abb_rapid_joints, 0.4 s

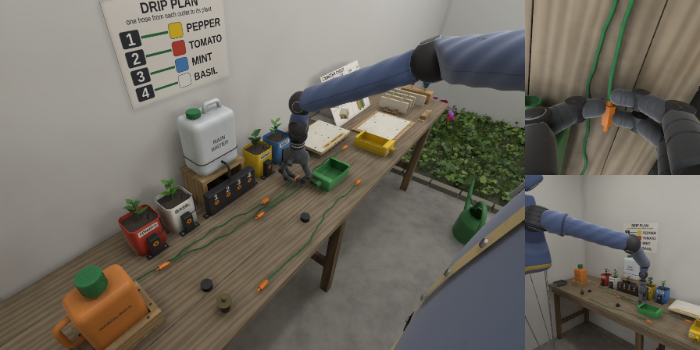R joints 72 44 -102 70 -62 -5 96, 832 -447 767, 1 0 -100, 94 35 1, 5, tips 0 -19 158, 15 6 160, -15 9 160. Torso joints 866. Base. Camera 165 292 1566, 61 -51 -61, -65 -76 -2
MoveAbsJ [71.7,43.6,-101.7,69.5,-62.1,-4.7,95.9], vmax, fine, tool0;
g_MoveTo 4.7;
Set_thumb [0.0,-19.5,157.8];
Set_index [15.2,6.2,159.9];
Set_middle [-15.2,9.4,160.4];
Set_torso [866.4];
Set_base [0.0,0.0,0.0];

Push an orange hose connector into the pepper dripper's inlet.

MoveAbsJ [73.4,44.2,-102.5,71.1,-62.9,-4.2,96.9], vmax, fine, tool0;
g_MoveTo 0.0;
Set_thumb [0.0,-2.2,148.6];
Set_index [15.2,-8.1,152.0];
Set_middle [-15.2,-6.6,152.4];
